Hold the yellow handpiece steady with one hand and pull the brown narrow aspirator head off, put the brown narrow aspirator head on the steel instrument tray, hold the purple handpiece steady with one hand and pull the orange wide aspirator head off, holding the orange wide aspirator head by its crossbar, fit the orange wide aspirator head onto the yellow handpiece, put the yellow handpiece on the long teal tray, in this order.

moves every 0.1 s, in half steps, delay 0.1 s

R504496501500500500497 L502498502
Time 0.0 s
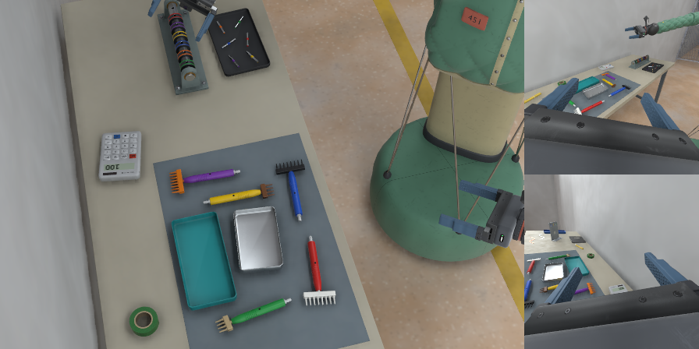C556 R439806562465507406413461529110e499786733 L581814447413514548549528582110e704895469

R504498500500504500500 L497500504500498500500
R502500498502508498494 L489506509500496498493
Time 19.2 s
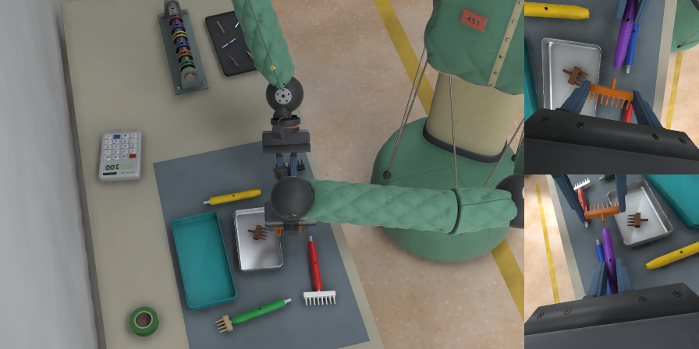C556 R502873496501572431400500498017e472751626 L503873468499597526600500502071e628841466

R471496508500528500500 L498488484500484500500
R463496511500534502500e482532500 L497492494498482500500
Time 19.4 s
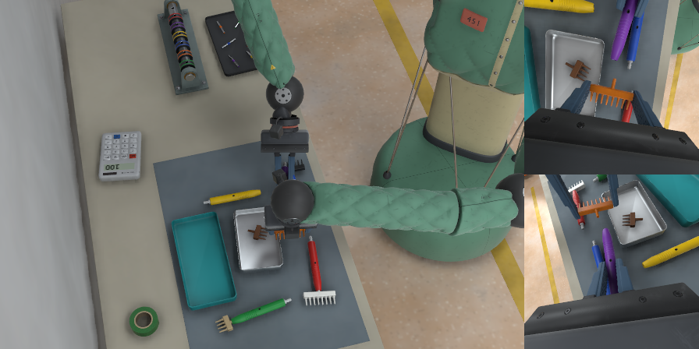C556 R500874497497572431400500504017e471752627 L503872466498597526600500506071e628840466

R457496511500538502500e482532498 L496494499498480502500
R455496514498542500500e485526494 L496496499500480502500
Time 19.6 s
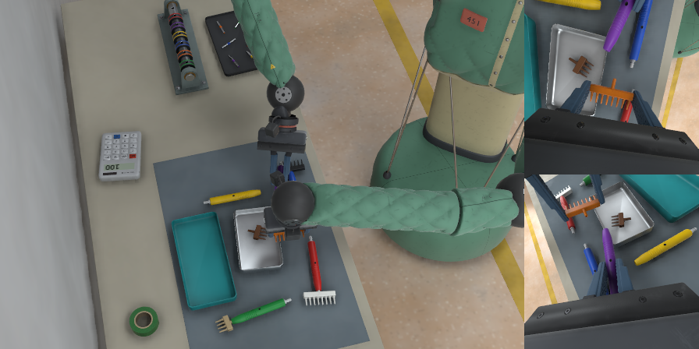C556 R496873498489572432401500516017e469754629 L502872465497597525599500513071e628840466

R457496511498540500500e492518485 L496496499500480500500
R457496511500540502500e494514481 L496496499500478500500
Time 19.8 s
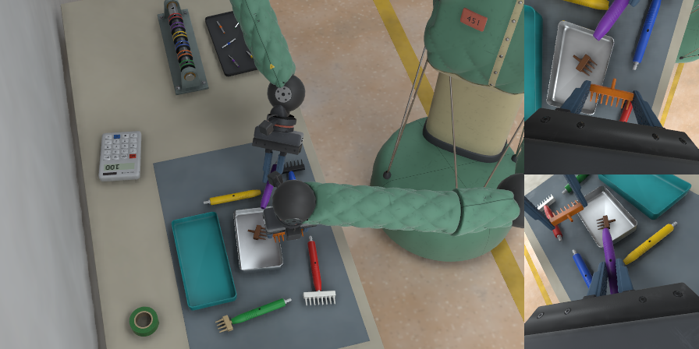C556 R491874499479572434405501530017e468757630 L502872464494597525598500520071e629840465

R457496513500540502500e497510476 L496494500500478500500
R456496516500542500500e499506472 L496496499500478502500
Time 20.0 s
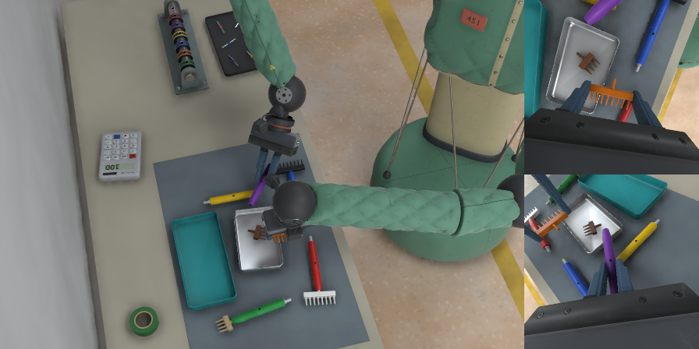C556 R487873500470572437410500543017e467758630 L501872464493597524596500528071e629840465

R456496516500540500500e500504470 L496496499500480502500
R458496515500540502500e502502466 L496494499500480500500
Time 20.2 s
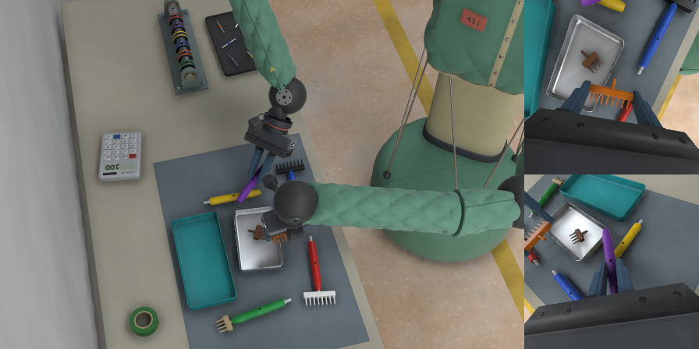C556 R482873502461572443417500556017e467758629 L500872464491597524594500535071e630841465

R458496517500540502500e503502461 L496496499500478500500
R460496515500540500500e503500461 L496496499500478500500
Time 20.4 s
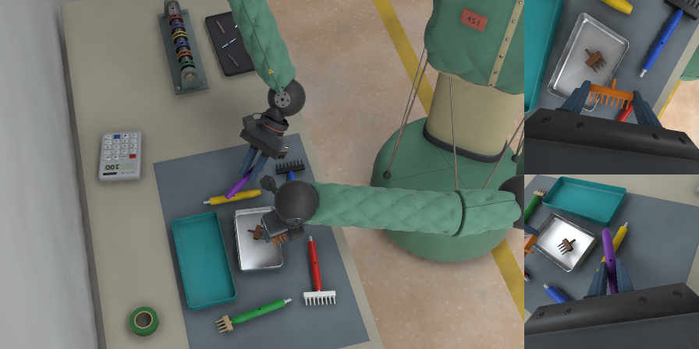C556 R477874503453572449426500568017e468758627 L499872464489597523591500542071e630841465

R460496515500540500500e503502461 L496496499500480500500
R460498517500540500500e503504459 L496496499500480500500
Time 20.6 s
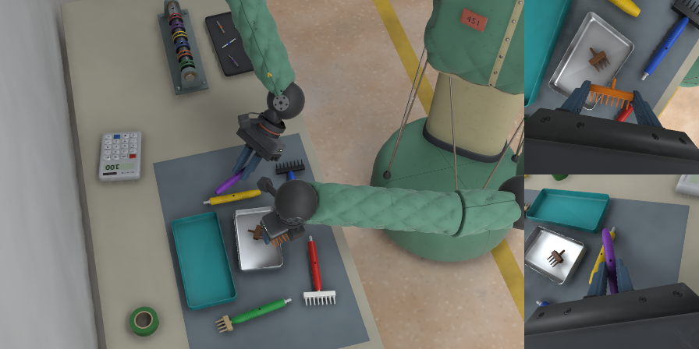C556 R472873505447572456437501577017e468757625 L499871463487597522587500549071e630841465

R460496517500540502500e503502459 L496494499500478502500
R462494517500540502500 L496494499500478502500
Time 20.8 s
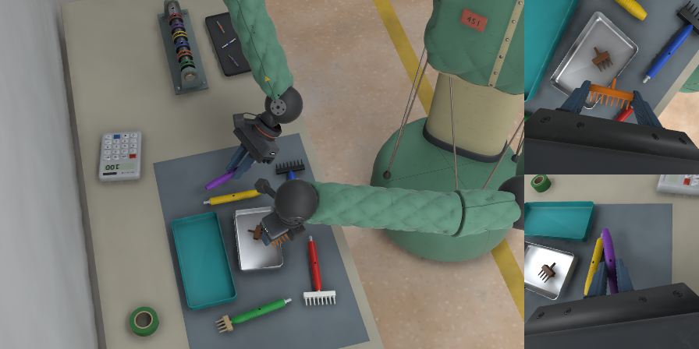C556 R468874506441572464448501586017e468757622 L498872463486597521583500555071e630841465

R464498517502538502500 L498496500500480500500
R466502516502536500500 L498496500500482500500
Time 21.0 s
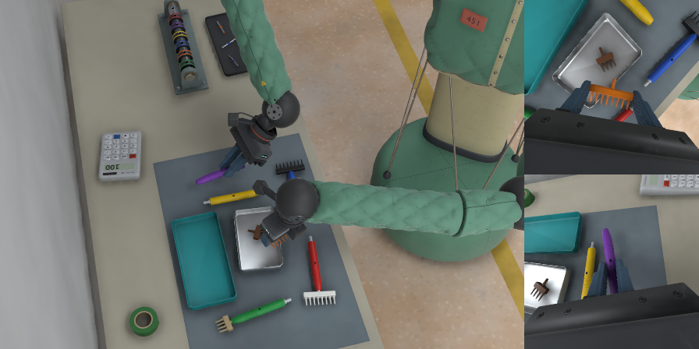C556 R464874508436572473461500592017e469757620 L497871463484597520579500562071e630841465

R473512513500528500500 L498496500500486500500
R483522510500518500500 L500496500500490500500
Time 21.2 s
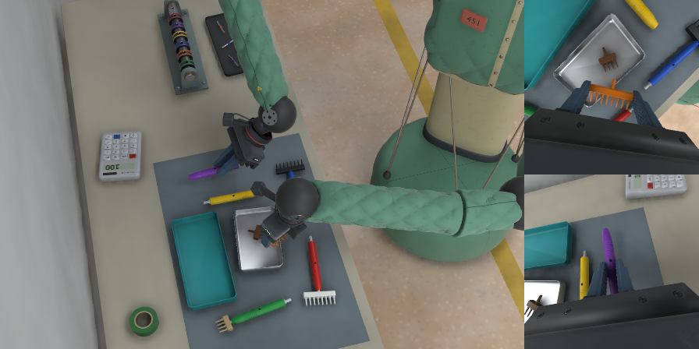C556 R460874509433572482474500597017e470757617 L497871463483597519574500567071e630841465

R493528505
R500528502
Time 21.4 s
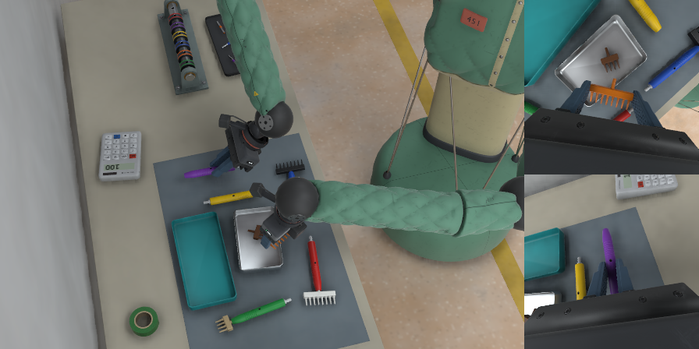C556 R458877510432572487481500598017e469758614 L496871463482597519572500570071e630841465

R502520502
R502512502
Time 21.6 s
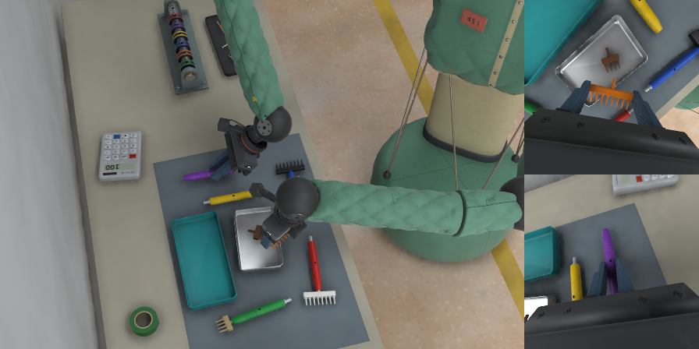C556 R457880510432572488482500598017e469759612 L496871463482597518571500570071e630841465

R502504502
hold
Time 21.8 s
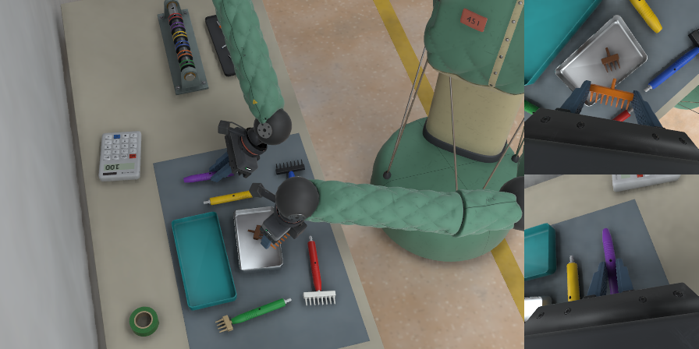C556 R457882511432572487482500598017e469760612 L496871463482597518571500570071e631841465

hold
R502496502500502500519
hold
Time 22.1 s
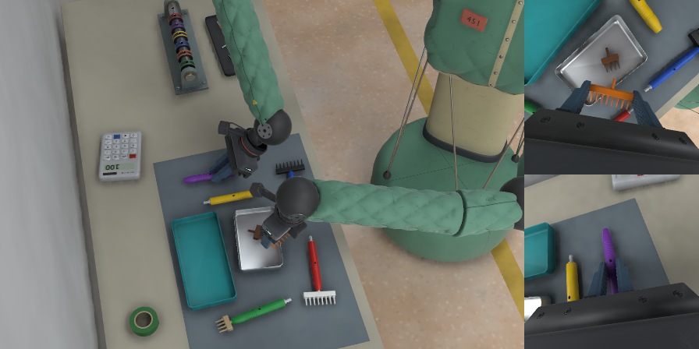C556 R457882511432572487482500598017e469760611 L496871463482597518571500570071e631841465

hold
hold
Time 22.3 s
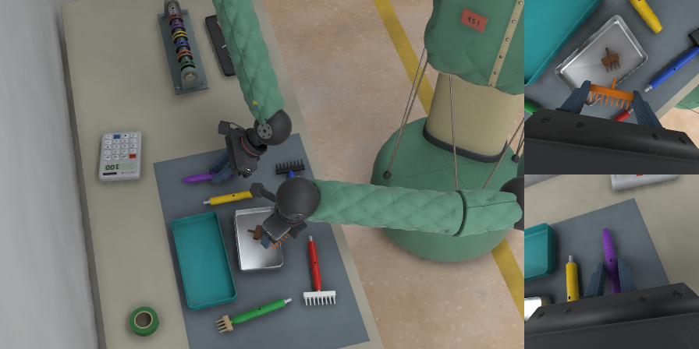C556 R457882511432572488482500598033e469760611 L496871463482597518571500570071e630841465

R504494500
R504486500
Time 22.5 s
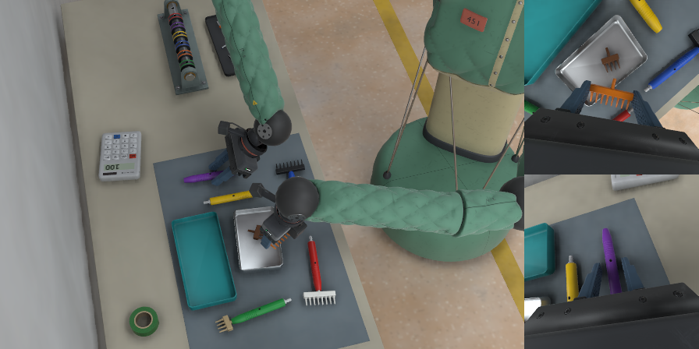C556 R457882511432572488482500598036e469760611 L496871463482597518571500570071e630841465

R502476502 L502496500
R502464500500500498500
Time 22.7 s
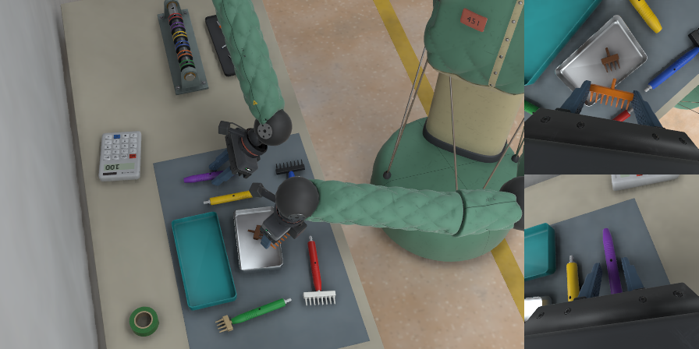C556 R457882510432572488482500598036e469760611 L496871463482597518571500570071e630841465

R502458498501500494500e499498510 L502496502
R503466492502500484500
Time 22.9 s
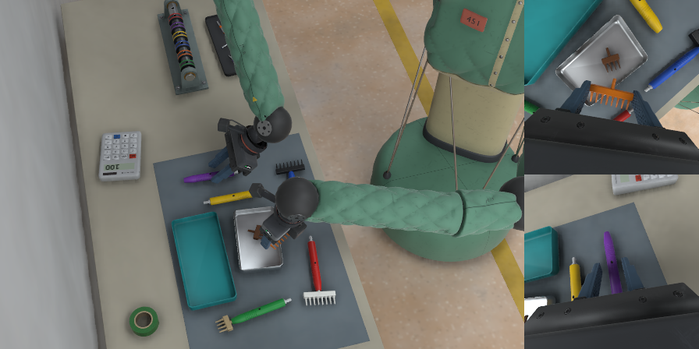C556 R457879510432573488482500598036e469758613 L496871462482597519571500570071e630841465

R504480485505500475500
R506490479506498467500
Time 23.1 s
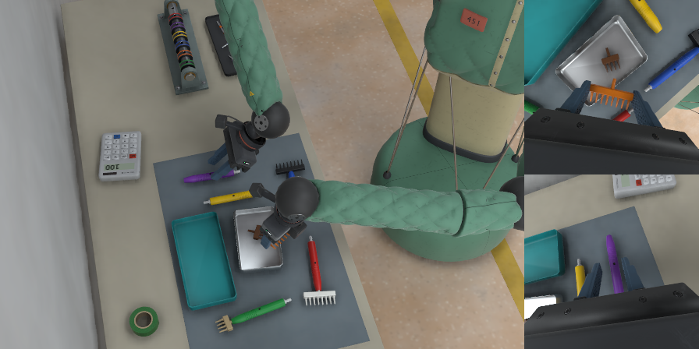C556 R457875510436576488482500598036e469758616 L496871463482597518571500570071e630841465

R505496477508498463500
R505500477507500461500
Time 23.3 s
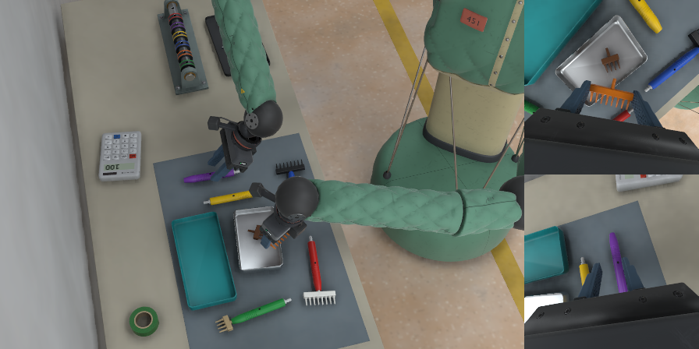C556 R458874507445583490482500598036e469758618 L496871463482597518571500570071e630841465

R507500477507500461500
R509498477505498461500
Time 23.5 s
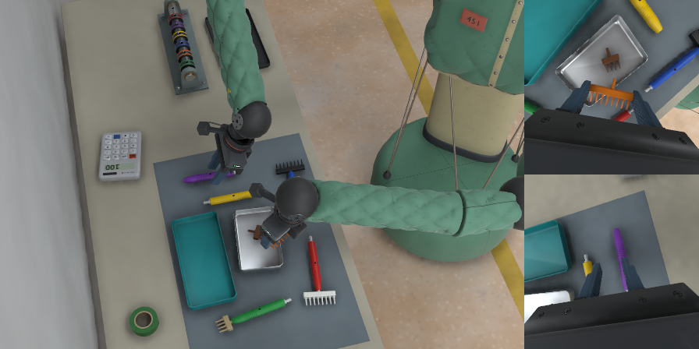C556 R458875505457590493482499598036e467760618 L496871463482597518571500570071e630841465

R507496477507498461500
R507498479507500461500
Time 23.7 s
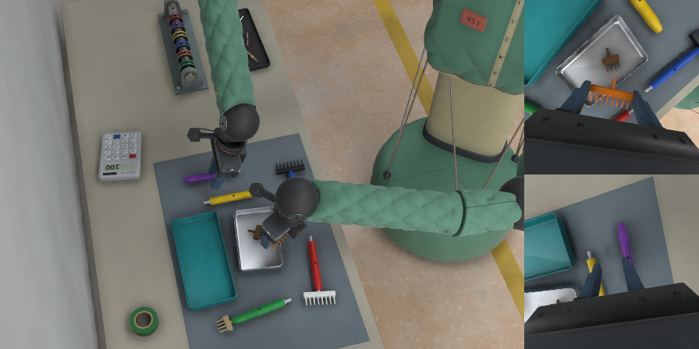C556 R458875502470595494481500598036e466763618 L496871463482597518571500570071e630841465

R507498477507500461500
R507496477507498461500
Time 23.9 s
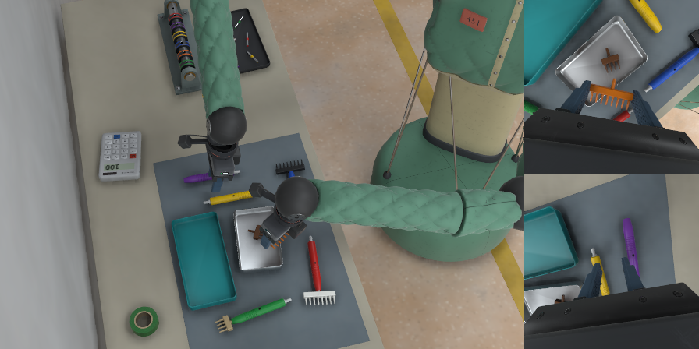C556 R459875500484599497481500598036e465767617 L496871463482597518571500570071e630841465

R507496477508498463500
R507494479506500463500
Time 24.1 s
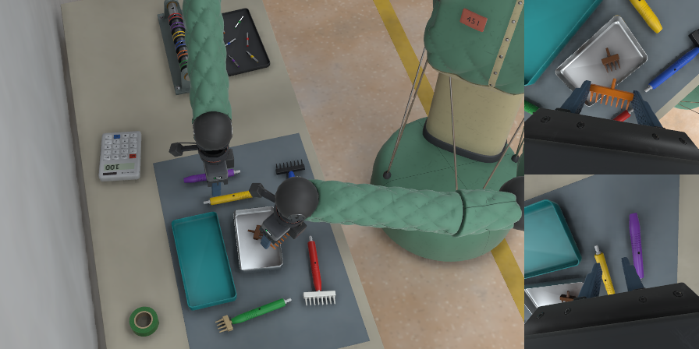C556 R459875497498600500480500598036e463771616 L496871463482597518571500570071e630841465

R508494481506500465500
R506494485505500473500
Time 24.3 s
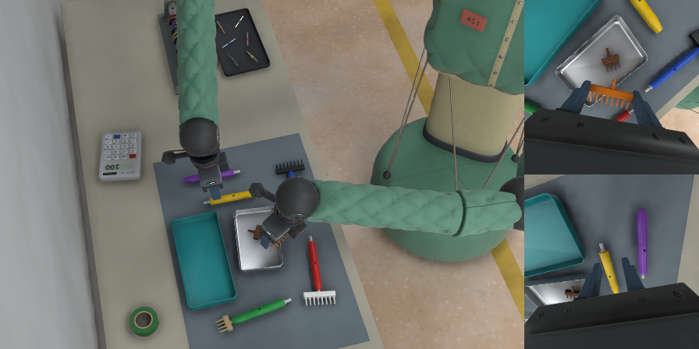C556 R460875495512599502480500598036e462774613 L496871463482597518571500570071e630841465

R505494489504500483500
R505494495501500492500
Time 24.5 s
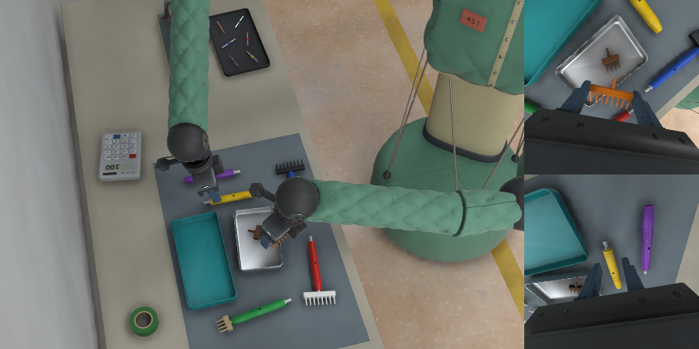C556 R460875493522597504480500598036e461778611 L496871463482597518571500570071e630841465

R504496501
hold
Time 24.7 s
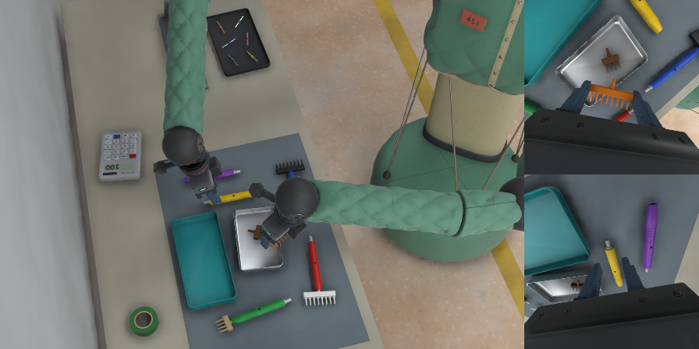C556 R460874492525597505480500598036e461778610 L496871463482597518571500570071e631841465

hold
R502502502
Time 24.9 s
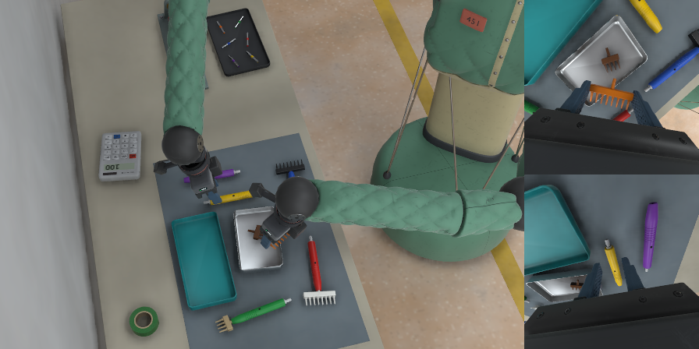C556 R460874493526597505480500598036e461779610 L496871463482597518571500570071e631841465

R502510502e506502469
R502520502e510496463
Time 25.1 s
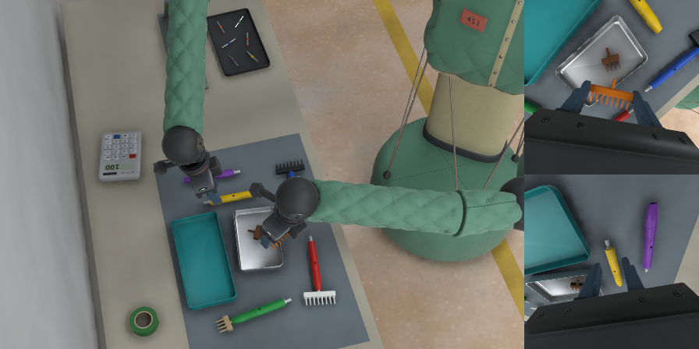C556 R460875493526597505480500598036e461779610 L496871463482597518571500570071e631841465

R502524502e508502463
R502526504e502516468
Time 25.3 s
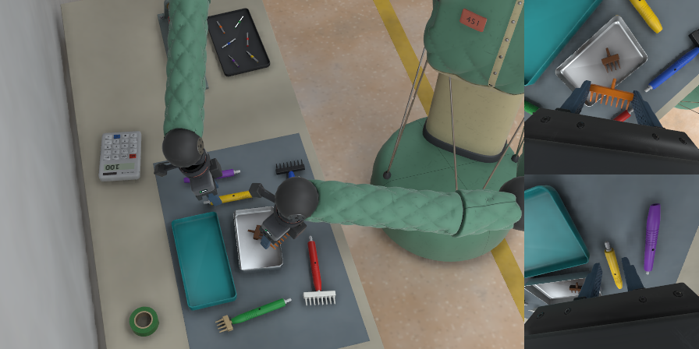C556 R460877492526597505480500598036e462777608 L496871463482597518571500570071e631841465

R502524502e499524472
R502516502
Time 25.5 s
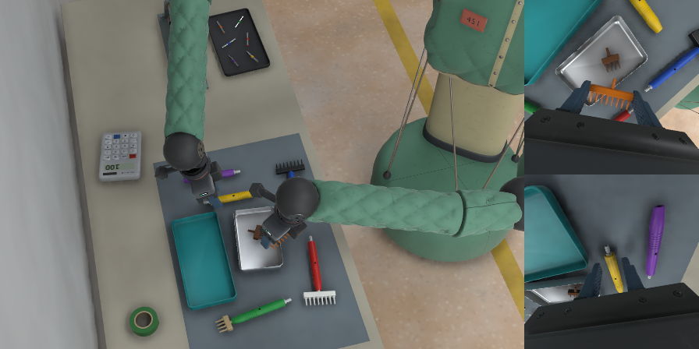C556 R460880493526597505480500598036e462777607 L496871463482597518571500570071e630841465

R502508502
hold
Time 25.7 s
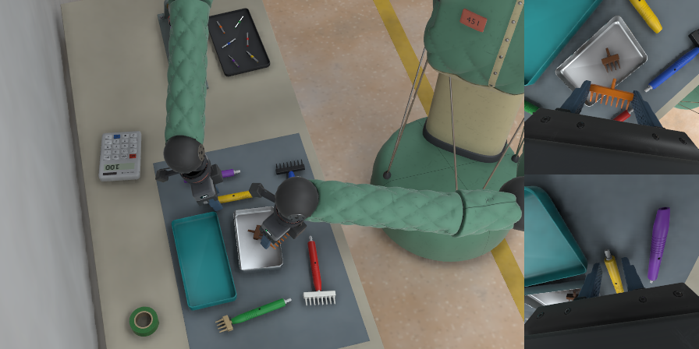C556 R460883493526597505480500598036e462778607 L496871463482597518571500570071e630841465

hold
R504496501500498502464
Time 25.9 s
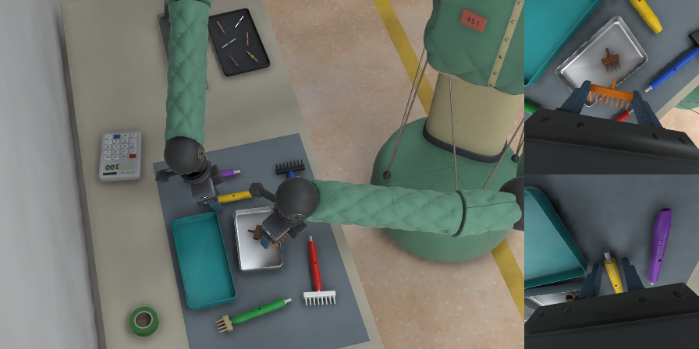C556 R460883493526597505480500598036e462779607 L496871463482597518571500570071e630841465

R502496502
R502496502500500500500
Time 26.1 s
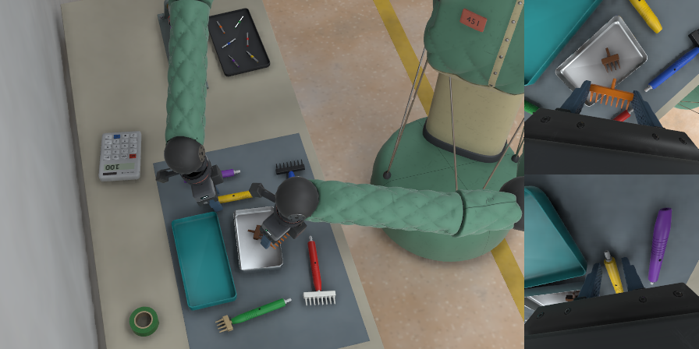C556 R460883493525597505480500598036e462778607 L496871463482597518571500570071e631841465

hold
hold
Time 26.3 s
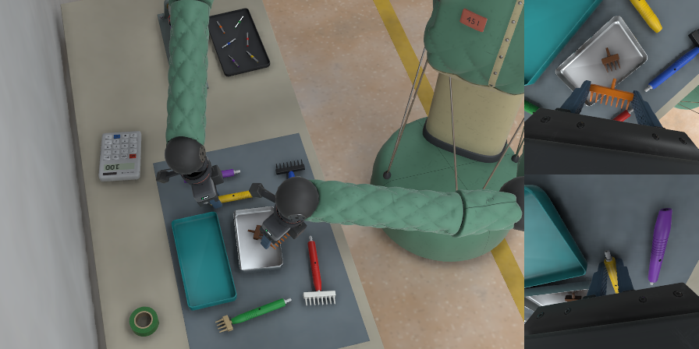C556 R460883493525597505479500598017e462778607 L496871463482597518571500570071e631841465

hold
R504486500
R504474500
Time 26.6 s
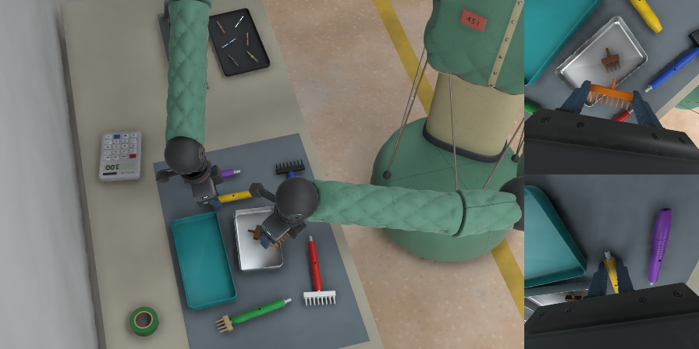C556 R460883493525597505480500598017e462779607 L496871463482597518571500570071e630841465

R504460500500504500500
R504454501500508500500
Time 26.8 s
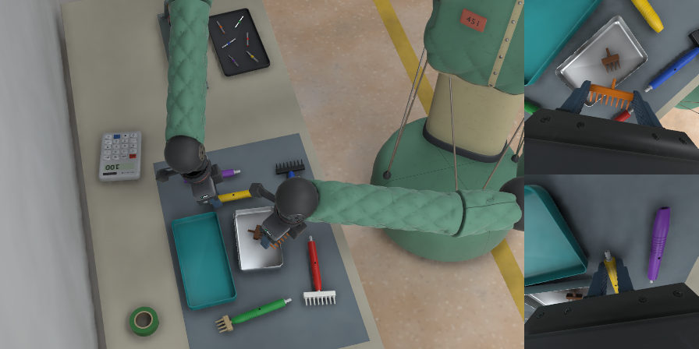C556 R460881493525597505480500598017e462778607 L496871463482597518571500570071e630841465

R506462499500518500500 L502496500500498500500
R507472495500526500500 L500496500
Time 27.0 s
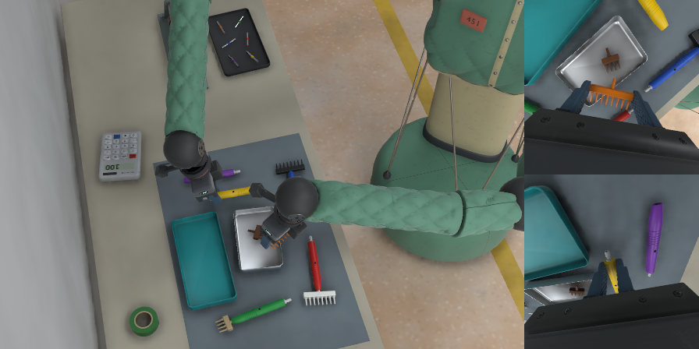C556 R461877493525597504482500598017e462776608 L496871463482597518571500570071e631841465

R507484493502534500500 L500496500500498500500
R507488493502538500500 L500496500498496500500
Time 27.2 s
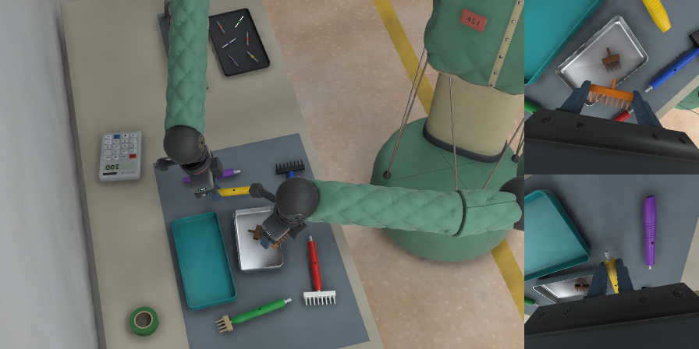C556 R461874492526597502492500600017e463775610 L496871462482597518571500571071e630841465

R509490493500542500500 L500496500
R509490493498540500500 L500496500500496500500
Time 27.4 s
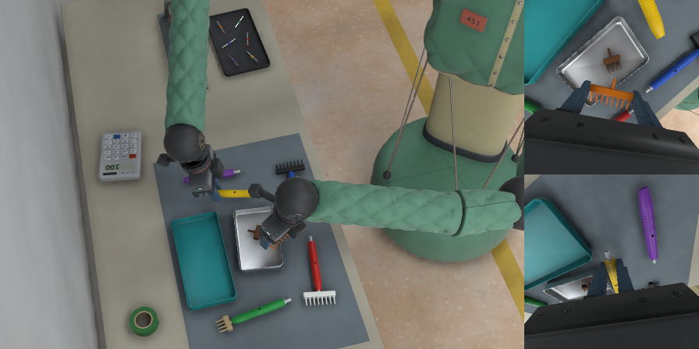C556 R462874491526597499505499600017e463773610 L496871462482597518570500572071e630841465

R509490493498540500500 L500496500
R509490493500540500500e508488483 L500496500500496502500
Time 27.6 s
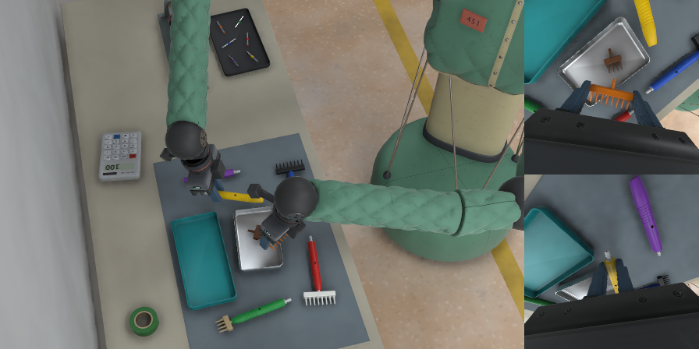C556 R462873490525597495520500598017e463772611 L495871462482597517569500572071e630841465

R509490493500540502500e510486481 L498496500
R509490493500540502500e508490481 L500496500500496500500
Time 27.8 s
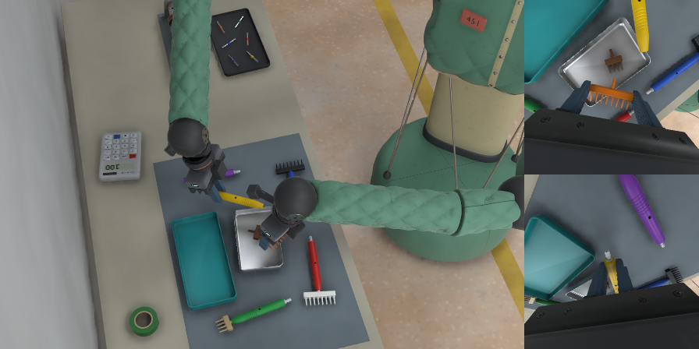C556 R463873489525597491534500594017e464770612 L495871462481597517568500573071e630841465

R509490493500538500500e508492483 L500496500
R505492495500534500500 L498496502500496500500
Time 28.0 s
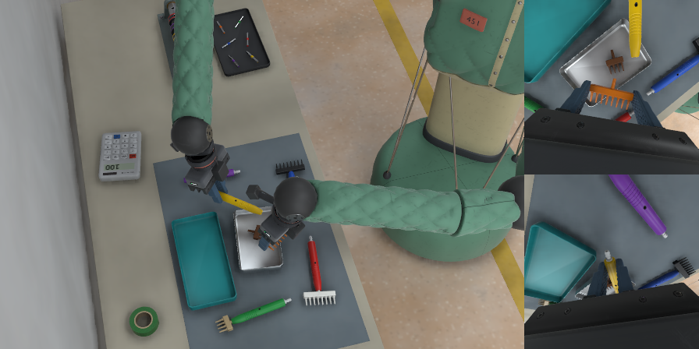C556 R464872488522597488547500588017e465767612 L495871462481597517567500574071e630841465

R506492497500528500500 L497498504
R506494497500518500500 L495496507
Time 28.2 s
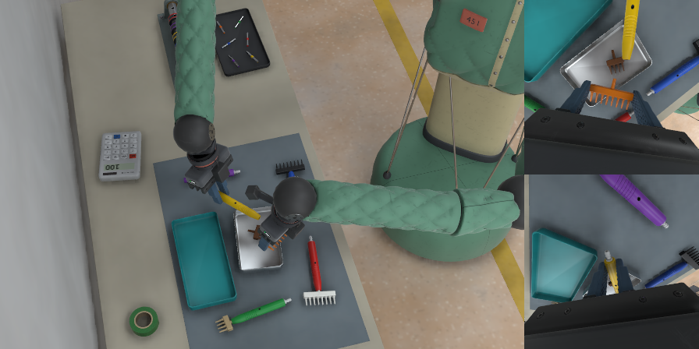C556 R464872488521597485558500581017e466765612 L494871462481597517566500575071e629841465

R504494500500508500500 L495496507
L495496507
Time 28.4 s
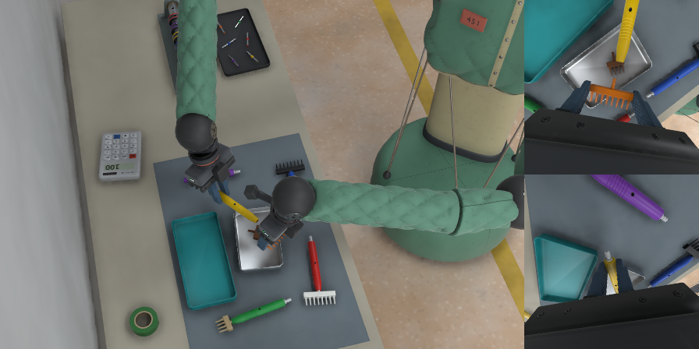C556 R464871487520597484564500577017e467764612 L493871462481597517566500575071e629841466

R502496502500502500500
hold
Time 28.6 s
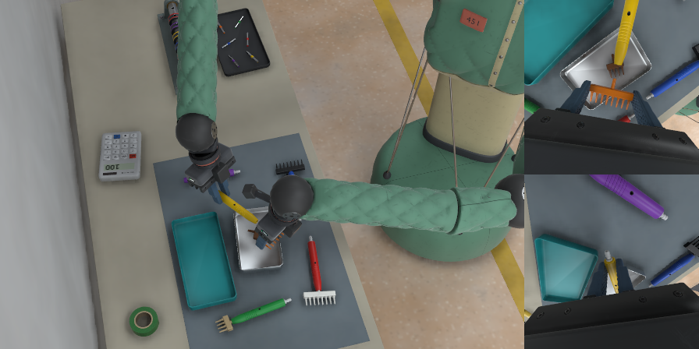C556 R464871487520597483565500576017e467764612 L493871463481597517566500575071e628841466

hold
hold
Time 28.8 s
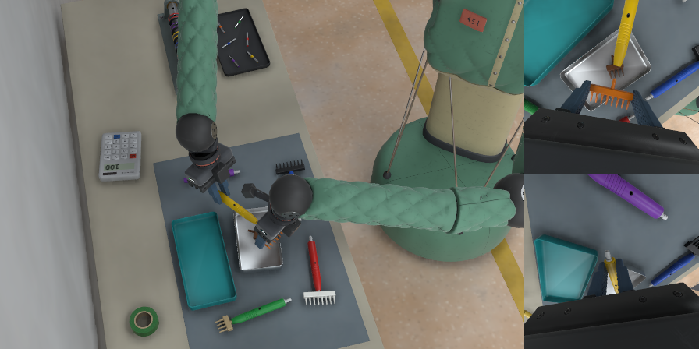C556 R464871487520597483565500576017e467764612 L492871463481597517566500575071e628841466

L500496502
L499496504
L495496507
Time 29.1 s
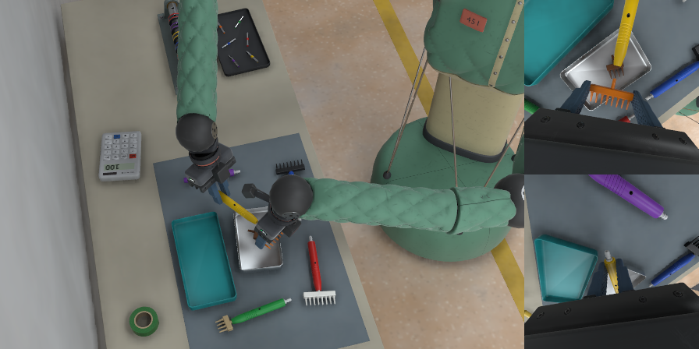C556 R464871487520597483565500576017e467764612 L492871463481597517566500575071e628841466

L493498509
L491498511
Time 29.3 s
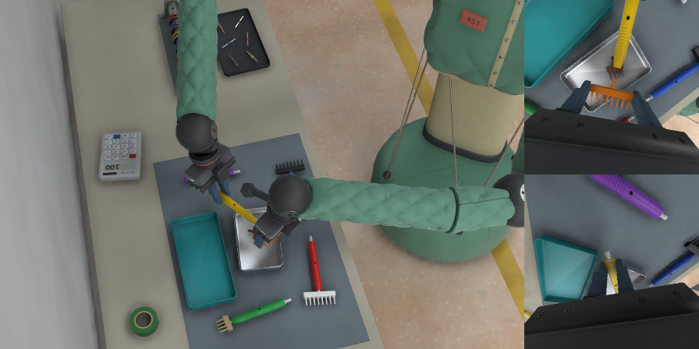C556 R464871487520597483565500576017e467764612 L492871464481597517566500575071e627841467

L493496509
L497494506
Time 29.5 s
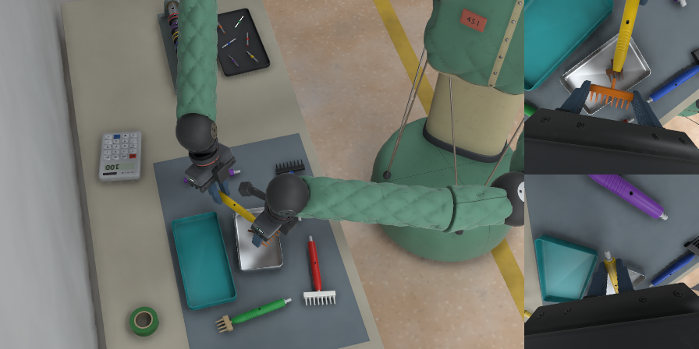C556 R464871487520597483565500576017e467764612 L490871465481597517566500575071e626840467

L499496504
hold
